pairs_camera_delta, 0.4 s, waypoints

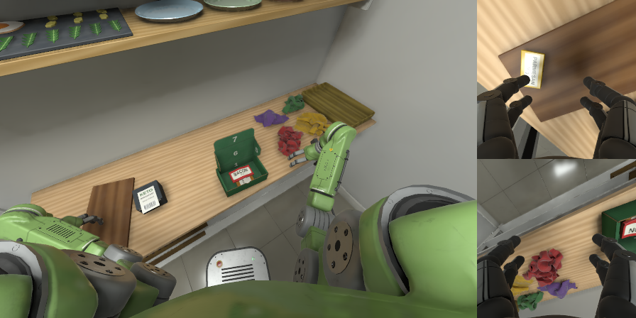R 314 10 774, -12 36 93, -99 6 -15, 110, tips 18 -63 147, 18 63 147, -18 63 147, -18 -63 147. L -617 312 655, -3 55 84, 14 -83 54, 81, tips 18 48 147, 18 -49 146, -18 -48 146, -18 49 146. Base. Camera 1661, 0 -56 -83

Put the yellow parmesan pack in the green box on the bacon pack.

R: position x=-1 y=+0 z=-1 grip=-1 index index_x=+0 index_y=-1 index_z=+0 middle middle_x=+0 middle_y=+0 middle_z=+0 ring ring_x=+0 ring_y=+1 ring_z=+0 | L: position x=-29 y=+49 z=-18 rotation rx=-1.3 ry=+5.2 rz=+6.2 grip=-1 thumb thumb_x=+0 thumb_y=+0 thumb_z=+0 index index_x=+0 index_y=+0 index_z=+0 middle middle_x=+0 middle_y=+0 middle_z=+0 ring ring_x=+0 ring_y=+0 ring_z=+0 | base forward=+0 left=+0 turn_left=+0.0
